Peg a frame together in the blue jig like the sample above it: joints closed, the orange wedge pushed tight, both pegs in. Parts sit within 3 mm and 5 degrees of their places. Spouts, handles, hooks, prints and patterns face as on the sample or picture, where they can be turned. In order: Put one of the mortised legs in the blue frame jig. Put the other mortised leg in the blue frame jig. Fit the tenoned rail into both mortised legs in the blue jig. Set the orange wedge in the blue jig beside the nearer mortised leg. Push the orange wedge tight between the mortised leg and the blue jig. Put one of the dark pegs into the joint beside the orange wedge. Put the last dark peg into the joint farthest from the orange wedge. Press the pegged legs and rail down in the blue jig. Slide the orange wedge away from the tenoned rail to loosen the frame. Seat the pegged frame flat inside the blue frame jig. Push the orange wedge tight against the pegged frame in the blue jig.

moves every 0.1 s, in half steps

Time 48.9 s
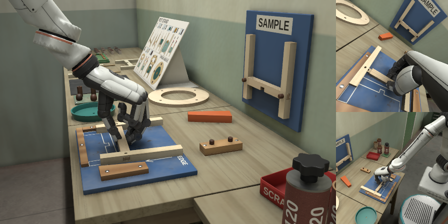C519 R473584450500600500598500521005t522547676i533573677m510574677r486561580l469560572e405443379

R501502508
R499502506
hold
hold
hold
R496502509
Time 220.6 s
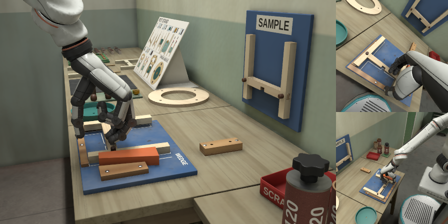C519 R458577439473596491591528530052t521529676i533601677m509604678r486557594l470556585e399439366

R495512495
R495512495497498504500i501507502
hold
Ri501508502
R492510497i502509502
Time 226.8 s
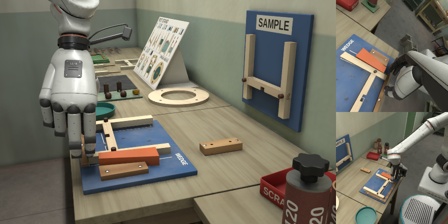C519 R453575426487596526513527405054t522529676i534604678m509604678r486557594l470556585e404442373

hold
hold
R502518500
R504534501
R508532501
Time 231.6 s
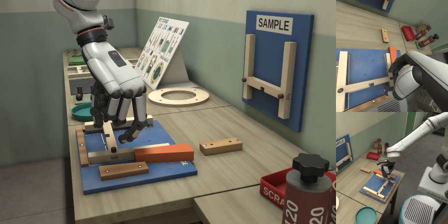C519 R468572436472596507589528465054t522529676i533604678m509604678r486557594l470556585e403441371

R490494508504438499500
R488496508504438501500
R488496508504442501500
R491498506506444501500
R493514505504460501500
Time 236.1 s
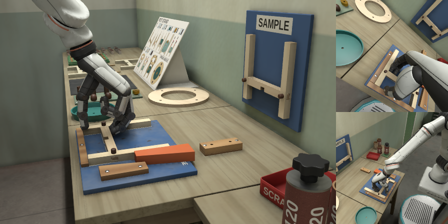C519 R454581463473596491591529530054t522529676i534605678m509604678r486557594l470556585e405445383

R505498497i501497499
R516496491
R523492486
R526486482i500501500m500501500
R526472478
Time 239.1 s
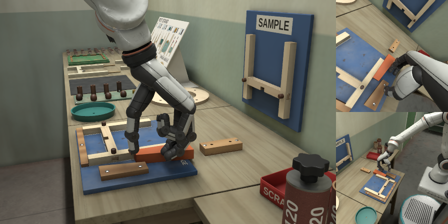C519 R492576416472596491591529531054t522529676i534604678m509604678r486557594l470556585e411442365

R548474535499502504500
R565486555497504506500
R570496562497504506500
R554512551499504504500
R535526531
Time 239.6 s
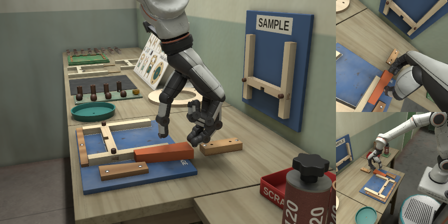C519 R508575430467594490590535527054t522529676i534604678m509604678r486557594l470556585e425448375

R510530512
R492526499
R479516492500500498500
R474506489
R472500489
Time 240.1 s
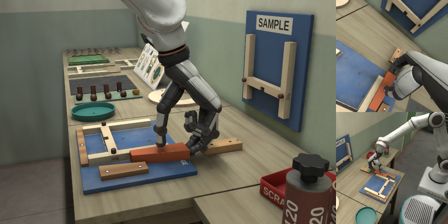C519 R505580430468594490590534527054t522529676i534604678m509604678r486557594l470556585e426450376

R469498490
R471498491
R471500491
R481500492
hold
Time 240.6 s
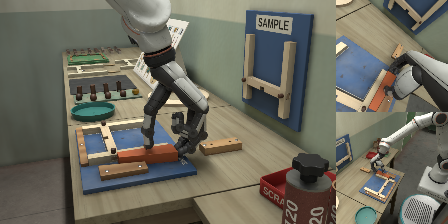C519 R499581428468594490590534527054t522529676i534604678m509604678r486557594l470556585e422447374

hold
hold
R487498494
R474498489
R468498488
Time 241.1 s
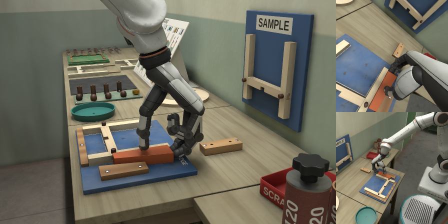C519 R495581427468594490590534527054t522529676i534604678m509604678r486557594l470556585e420446373

R470498488
R472500489
R472500489
R468502488i500496499
R466504488499500504500i500492498m500494499
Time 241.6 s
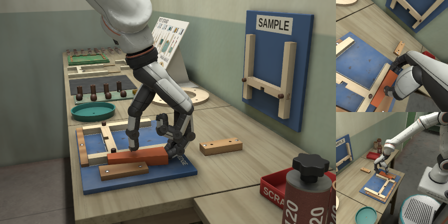C519 R490580425470595491591532527063t522529676i534614679m509613679r486557594l470556585e415444371

R469508490i499488498m499490499
Ri499484498m499486498
Ri499481498m499483498
Ri499478498m500481497
Ri499476497m500479496
Ri498475497m500477496
Ri498473496m499476495
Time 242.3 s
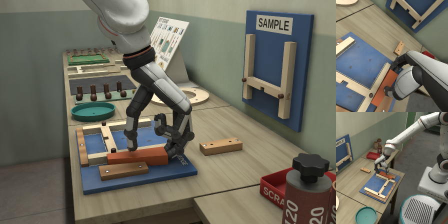C519 R490580425470595491591531527063t521529676i534614679m509613679r486557594l470556585e414443370

Ri498472496m499475495
Ri498471495m499474494
Ri498469495m499473494
Ri498469494m499472493
Ri497468494m499472492
Ri497468493m499472492
R468510486i497467493m499472491
R464512483i497467492m499471491
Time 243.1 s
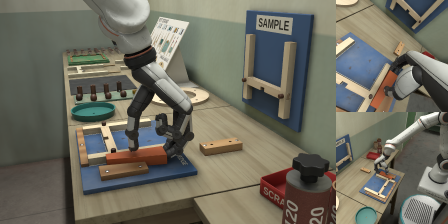C519 R490580426471595491591531528058t521529676i534609679m509608679r486557594l470556585e414443370

R461516481i497466492
R457518478m499471490
Ri496465491m499470490
Ri496464491
Ri496464490m498469489
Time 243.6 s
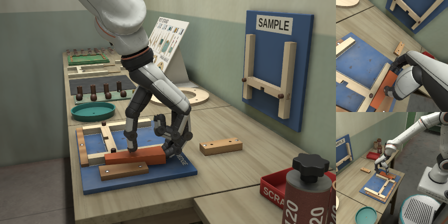C519 R490580425472596492591529528057t521529676i535608678m509607678r486557594l470556585e413443369

Ri496463490
Rm498469489
Ri496463490m499469489
Rm499469489
Rm499469489
Ri495464490
Rm498469489
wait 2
R461518479m499469489
R459520480
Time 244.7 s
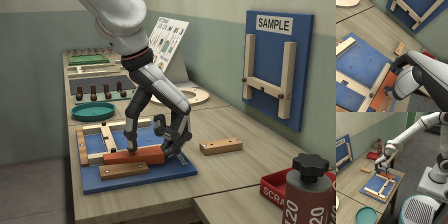C519 R490580426472596492591529529055t521529676i534605678m509605678r486557594l470556585e413443369

R457520480
R455520479
R455522481
hold
hold
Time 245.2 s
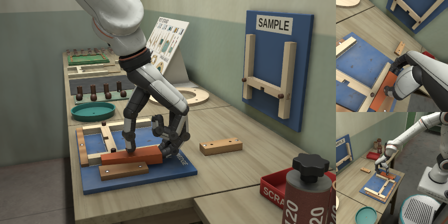C519 R489580426472596492591529528053t521529676i533603678m509603677r486557594l470556585e413443369

R459520480
Rm499472490
hold
Rm499473491
hold
Ri497468491
Rm499474491
Ri497469491m499474492
Rm498475492
hold
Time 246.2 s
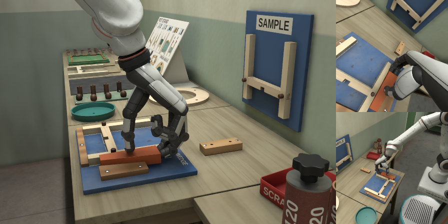C519 R488580426472596492591529528052t522529676i533602678m509602677r486557594l470556585e412443369

Ri497470492
R461522481m499476493
R459522480i497471492m499477493
R457522480
R457524480m500478493
Ri498472492
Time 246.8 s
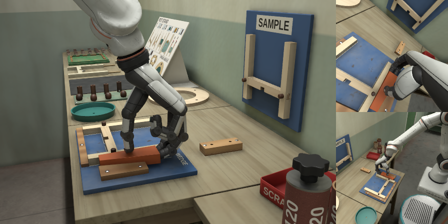C519 R488581426472596492592529528052t522529676i533602678m508602677r486557594l470556585e412442369

Ri498472493m500478494
Rm499479494
Ri497473493
Rm499480494
hold
Ri498474494m499480495
Rm499481495
hold
Ri498475494m499482495
hold
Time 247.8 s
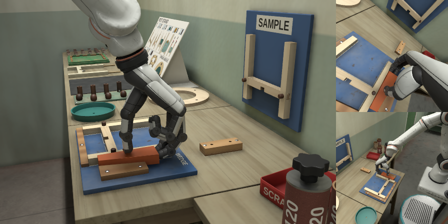C519 R487581425472596492591529528052t522529676i533603678m509603677r486557594l470556585e412442369

hold
R463522481m499483495
R461522481i498476494
Rm499483495
R461524483i498476495m499483496
hold
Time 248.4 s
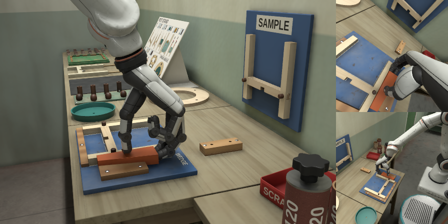C519 R487581425472596492592529528053t522529676i533603678m509603677r486557594l470556585e412442369

R461522481m499483496
Rm499483496
Rm499483496
hold
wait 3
R478516488t500494500i499481495m499489497
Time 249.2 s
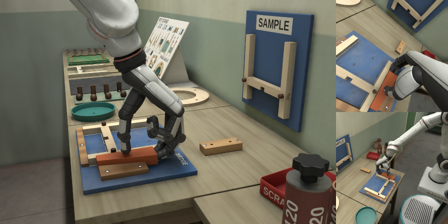C519 R486581425472596492591529528054t522529676i533604678m509604678r486557594l470556585e411442369

R490510490t500492500i499485496m499493497
R501502494i499487496m499495497
R511496498i499490497m500497498
R528492503i499493498m500501499
R539484507i499498500m500506501
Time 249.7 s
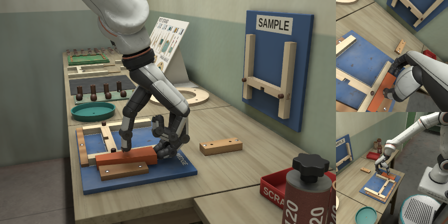C519 R489580425468594490590534527055t521521676i533595675m508601675r486557594l470556585e415444371

R535462509500500500500i500509502m500510502
R520436504501500494500i501515503m501509502
R503418496506500479500i501513502
R489410492511500463500i501508501
R483420491514500458500i500503500
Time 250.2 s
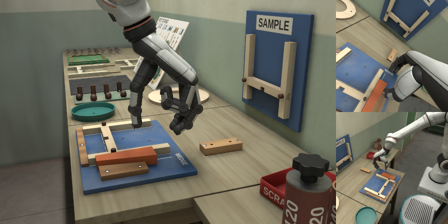C519 R494563426482598494594519528069t521521676i534611678m509612677r486557594l470556585e405440364

R485438491511500463500
R491464494506498477500
R496486497
hold
R500502500
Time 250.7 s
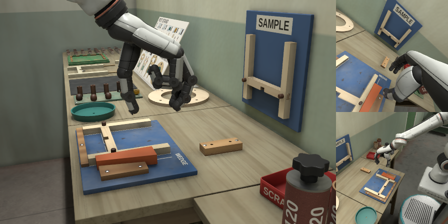C519 R494554425501600500596499529070t521521676i534612678m509612677r486557594l470556585e393438356

R498500500500502502500t500502500i500498500m500499500
R488504500500514502500t500506500i500495500m500496500
R474508499499530504500
R464512499497544508500t500504500i500495500m500496500
R460514499494552509500t500503500m500496500
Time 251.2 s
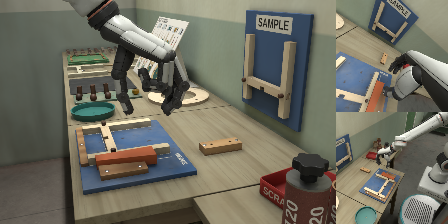C519 R488556425497600500600503509059t522526676i534606678m509608677r486557594l470556585e393438357

R456516498496556509500t500505500i500497500m500498500r500500499l500500499
R454516498496556509500t500499500i500499500r500500501l501500500
R454516498498556510500t500504500i500497500m500498500r500500499l501500500
R454518498500556512500t501515498i499492499m500492499r500501496l500500497
R454518496500556512500t500501500i501500500m500500501r500500501l500499500
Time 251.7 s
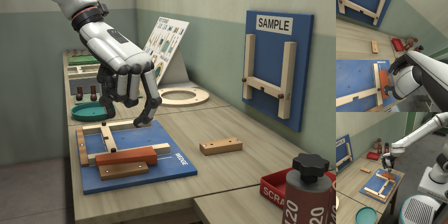C519 R477560425490599502592510462051t522530676i533602678m509604677r486557593l470556584e397439363

R454518496500556512500t499495501i500504501m500502501r500500502l500500501
R452518497502556513500t499491501i500505501
R452518497504556511500
R452516495506556511500
R452516495506556511500
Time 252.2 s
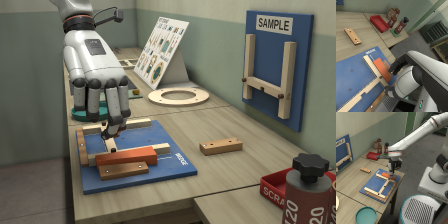C519 R464565426485598512559519422054t521529677i533604679m509604678r486557594l470556585e401440370

R452516495506556509500
R452516495507554507500
R462522495507542507500
R474530495505528505500
R488536498503514505500
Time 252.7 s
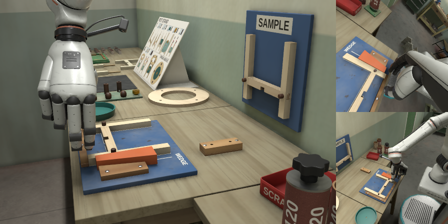C519 R453571426488596525517527405054t521529677i533604679m509604678r486557594l470556585e402441371

R496538497
R501540496
R498538498
R498524498
hold
